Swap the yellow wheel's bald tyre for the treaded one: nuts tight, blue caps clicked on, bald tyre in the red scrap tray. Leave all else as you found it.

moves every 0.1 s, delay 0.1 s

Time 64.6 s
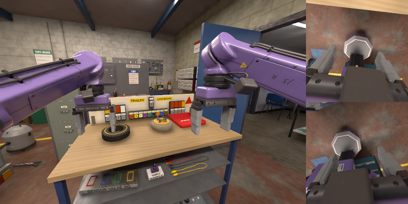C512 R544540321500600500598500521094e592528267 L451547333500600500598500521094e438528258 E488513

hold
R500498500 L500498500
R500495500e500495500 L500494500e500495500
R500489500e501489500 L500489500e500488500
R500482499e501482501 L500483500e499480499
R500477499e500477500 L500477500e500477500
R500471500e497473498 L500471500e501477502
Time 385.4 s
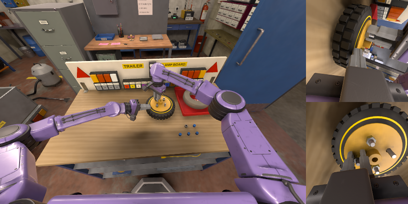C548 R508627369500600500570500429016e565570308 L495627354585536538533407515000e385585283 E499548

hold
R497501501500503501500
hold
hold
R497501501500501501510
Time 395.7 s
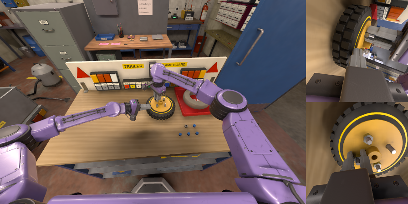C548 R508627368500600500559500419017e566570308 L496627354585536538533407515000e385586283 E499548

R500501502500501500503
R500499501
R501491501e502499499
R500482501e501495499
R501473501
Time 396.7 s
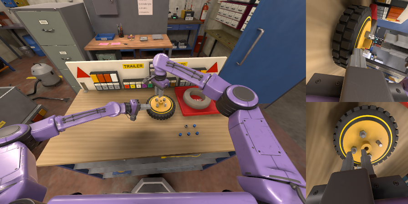C548 R511614365500600500570501429020e572564307 L496627354585536538533407515000e386585283 E499548

R541500462499443499500e555514485
R542502461499442499500e553516481
R542502461499441499500e550518478
R542502461499441500500e548517474
R542501461499441500500e544517472
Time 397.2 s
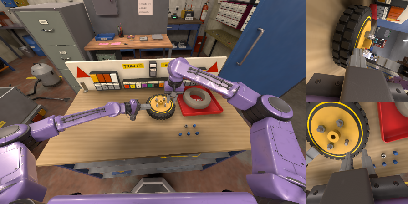C548 R529612349500600501600500507023e596570300 L496626354585536538533407515000e385585282 E499548

R541503461499441499503e540519469
R538506464499441499500e534519470
R534512468499443499500e529521470
R528523474499457499500
R523535480499472499500
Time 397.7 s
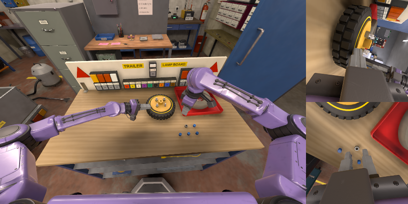C548 R547614331499600501555500584026e615579286 L495627354585536538533407515000e385585282 E499548

R514549487
R507555495499495500500e505527486
R502550499
R500538501
R500525501
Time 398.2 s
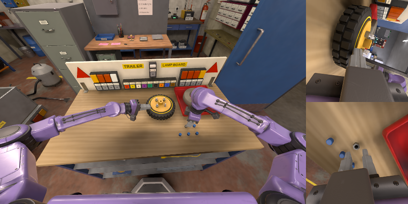C548 R553632326500600500532500595026e620590277 L495627354585536538533407515000e385586283 E499548

R500518501
R500511501
R500506501
hold
hold
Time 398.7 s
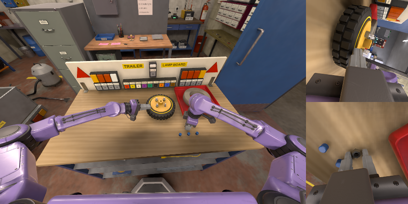C548 R553642326500600500532500595026e620593276 L496627354585536538533407515000e385585283 E499548

R500500501
R500500501500500499474
hold
R499500501500500500500
hold
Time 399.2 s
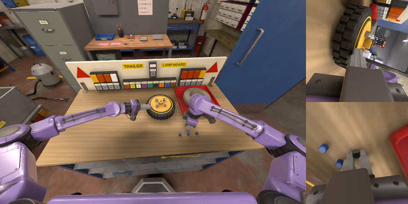C548 R553642325500600500532500595016e620593276 L496627354585536538533407515000e385585283 E499548

R500499501
R500489501
R500475502
R499457502e500482507
R498445504500499500500e498479510
R492444509500493500500e490480518
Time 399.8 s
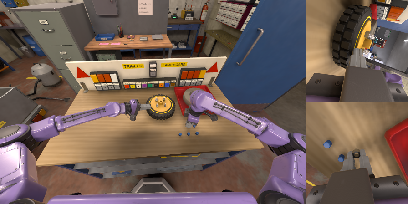C548 R553634326500600500533500595016e620589277 L496627354585536538533407515000e385585283 E499548

R485452516499485500500
R476467525499469499500
R468479532500454500500e464501536
R462491538500444500500e457507537
R458497542500442500500e452504536
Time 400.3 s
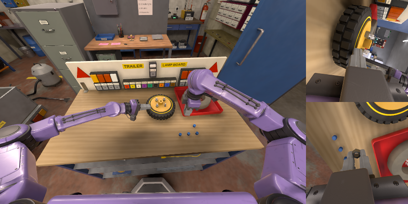C548 R545614333500600500499500600016e612583289 L496627354585536538533407515000e385585283 E499548

R457501544501441500500e451500532
R457502544501442501500e449500528
R462505538501448501500e454502521
R469508531501457501500
R481514520502473500500
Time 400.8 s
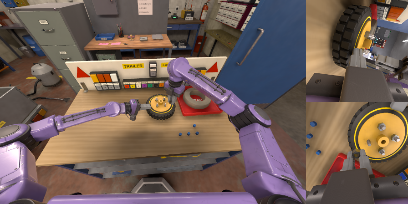C548 R528612350500600499425501567016e589583303 L496626354585536538533407515000e385585283 E499548

R491520511
R498519505
R500515503500500501500
R500512502
R500510501
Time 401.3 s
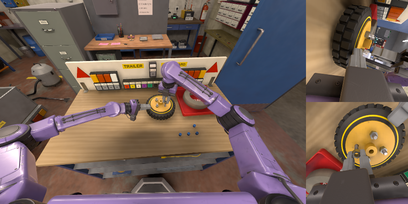C548 R521619357500600500408500540016e582588304 L495627354585536538533407515000e385585283 E499548

R500507501
hold
hold
hold
R500504501
R500509501
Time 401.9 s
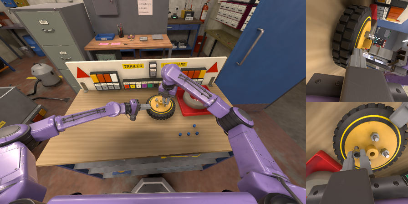C548 R521622357500600500408500540016e582589304 L496627354585536538533407515000e385585283 E499548

R500512501
R500512502
hold
R500504501500504500500e500504499
R501502501500524500500e503497500
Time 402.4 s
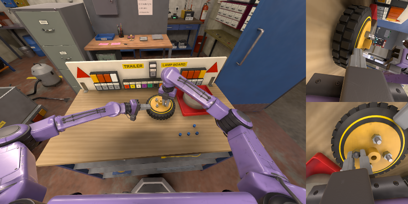C548 R521626357500600500408500540016e583592304 L496627354585536538533407515000e385585283 E499548

R502502500500547500500e507491500
R503502499500562500500e510486500
R503502498500567500500
R502502497500568500500e509484500
R501501497500568500500
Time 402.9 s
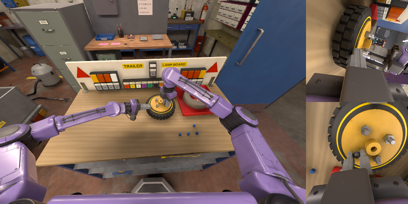C548 R522626356500600500445500584016e586587304 L495627354585536538533407515000e385585283 E499548

R500501497499568500500e505485500
R499501497499568500500
R498501497500568500500e502484501
R497501497500568500500
R496501498499568500500e501484500
